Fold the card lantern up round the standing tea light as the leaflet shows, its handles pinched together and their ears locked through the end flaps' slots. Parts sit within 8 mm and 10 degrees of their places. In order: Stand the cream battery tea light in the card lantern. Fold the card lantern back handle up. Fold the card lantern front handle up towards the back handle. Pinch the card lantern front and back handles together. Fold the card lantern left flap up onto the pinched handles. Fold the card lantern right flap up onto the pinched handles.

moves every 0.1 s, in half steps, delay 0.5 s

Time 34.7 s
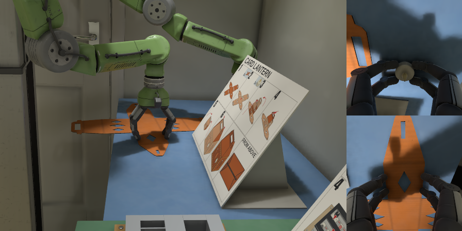C518 R492604515500600500403500476070t518457646i518543646m482543646r482456646e434535464 L562607553500600500597500524023t518521631i518482630m482482631r482518630e492514563

Lt500490494i500516491m500516490r500483491
hold
R496500500
hold
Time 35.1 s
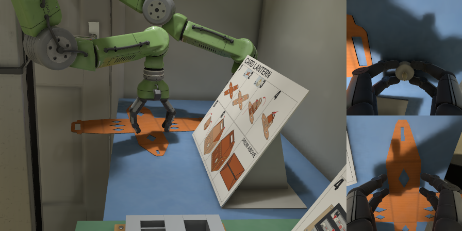C518 R492597515500600500403500477070t518457646i518543646m482543646r482456646e434534464 L562607553500600500597500524021t518519631i518483631m482484632r482517631e492514563

L498494500
L496488500
L492478499
L482470500
L472464498
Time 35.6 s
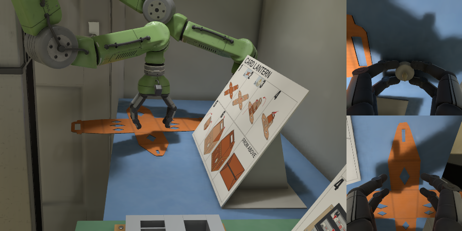C518 R492595515500600500403500477070t518457646i518543646m482544645r482456646e434533464 L562607553500600500597500524020t519519630i518483630m482485631r482517631e492514563

L464464497
L468470497
L476480498
L488490501
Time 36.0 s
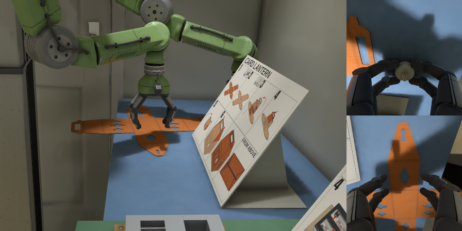C518 R492595515500600500403500477070t518457646i518543646m482544645r482456646e434533464 L562604553500600500597500524020t519519630i518483630m482485631r482517631e490516563

hold
L498498500
L498498500
B499501500
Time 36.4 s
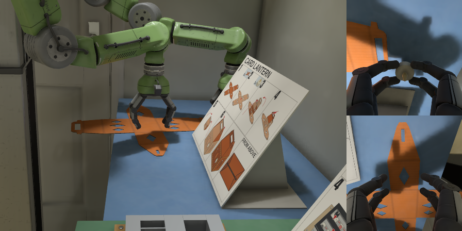C518 R492595515500600500403500477070t518457646i518543646m482544645r482456646e434533464 L555598552500600500597499523020t519519630i518483630m482485631r482517631e481522563

B491504501
B478510502
B465516503
B461518503
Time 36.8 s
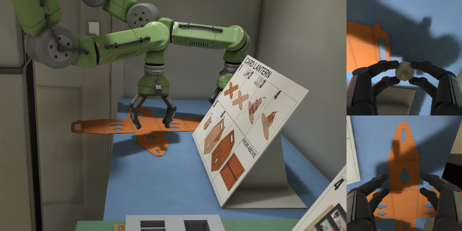C518 R492595515500600500403500477070t518457646i518543646m482544645r482456646e434533464 L555597552500600500597500524020t519519630i518483630m482485631r482517631e479522564

B467515502
B482509501
hold
hold
